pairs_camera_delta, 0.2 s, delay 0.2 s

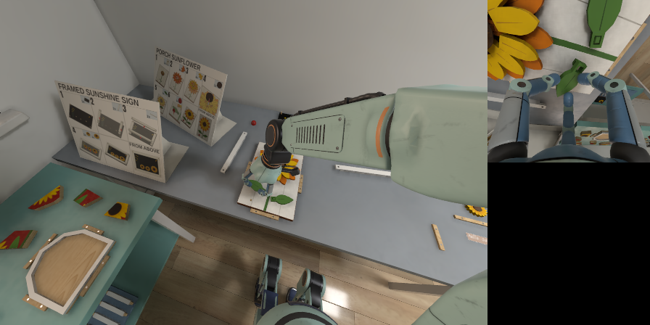R 47 79 574, -19 56 81, -53 63 -56, 33, tips 0 -24 146, 21 12 145, -22 12 146. Base. Camera 574, 0 -56 -83

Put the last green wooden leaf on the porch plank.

position x=-1 y=-1 z=+2 rotation rx=-5.3 ry=-1.1 rz=-0.8 grip=-15 thumb thumb_x=+0 thumb_y=+5 thumb_z=-1 index index_x=+0 index_y=-2 index_z=+0 middle middle_x=+2 middle_y=-3 middle_z=-1 | base forward=+0 left=+0 turn_left=+0.0
